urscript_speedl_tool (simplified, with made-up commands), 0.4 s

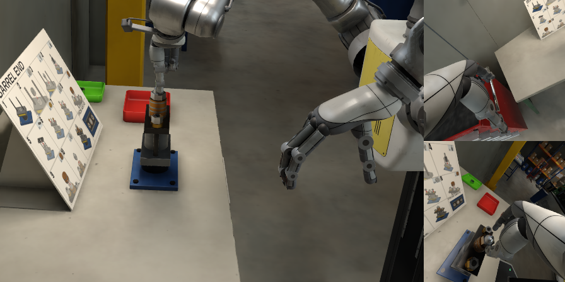R -77 525 1334, 0 100 0, -6 0 100, 25, tips 14 22 134, 17 79 136, 6 47 81, -11 44 71. L 203 431 796, 0 100 0, 99 0 13, 104, tips 9 10 133, 25 -112 135, 7 -113 135, -11 -113 131. Base. Camera 750, 4 44 90, 100 -8 0

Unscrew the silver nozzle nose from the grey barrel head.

right: speedl(in_tool([0.000, -0.002, 0.032, 0.00, 0.00, 0.00]), a=5)
right: rq_move(214)
right: set_thumb([0.003, 0.016, 0.000])
right: set_index([0.001, -0.015, 0.000])
right: set_middle([0.000, 0.000, 0.000])
right: set_ring([0.000, 0.000, 0.000])
left: speedl(in_tool([0.000, 0.000, 0.000, 0.00, 0.00, 0.00]), a=5)
left: rq_move(0)
left: set_thumb([0.000, 0.000, 0.000])
left: set_index([0.000, 0.000, 0.000])
left: set_middle([0.000, 0.000, 0.000])
left: set_ring([0.000, 0.000, 0.000])
set_base([0.000, 0.000, 0.000])
